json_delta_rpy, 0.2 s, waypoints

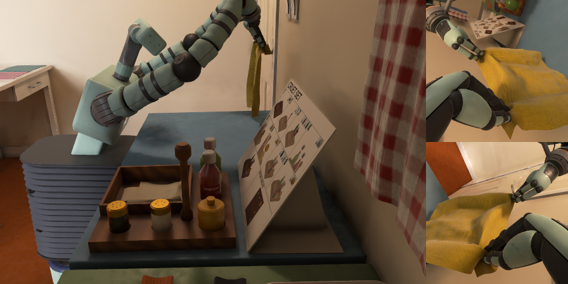R 692 -95 320, 45 -3 -89, 9 100 2, 0, tips 14 32 105, 19 41 105, 4 40 106. L 695 87 321, 45 2 -89, -7 100 -1, 0, tips 13 -31 105, 17 -40 105, 6 -40 106. Base. Camera 503 -1421 482, 0 93 -37, 100 -1 -2

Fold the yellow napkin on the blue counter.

{"right": {"position": {"x": 0.1, "y": 0.2, "z": 0.0}, "rotation": {"roll": 0.0, "pitch": -0.1, "yaw": 0.0}, "thumb": {"thumb_x": 0.4, "thumb_y": 13.7, "thumb_z": -4.8}, "index": {"index_x": -1.9, "index_y": -7.7, "index_z": -3.0}, "middle": {"middle_x": 0.0, "middle_y": -5.0, "middle_z": -2.7}}, "left": {"position": {"x": 0.2, "y": 0.1, "z": -0.2}, "rotation": {"roll": 0.0, "pitch": -0.1, "yaw": 0.0}, "thumb": {"thumb_x": 2.3, "thumb_y": -22.2, "thumb_z": -9.5}, "index": {"index_x": -1.3, "index_y": 13.0, "index_z": -6.3}, "middle": {"middle_x": -2.6, "middle_y": 7.7, "middle_z": -4.4}}, "base": {"forward": 0.1, "left": 0.2, "turn_left": 0.0}}
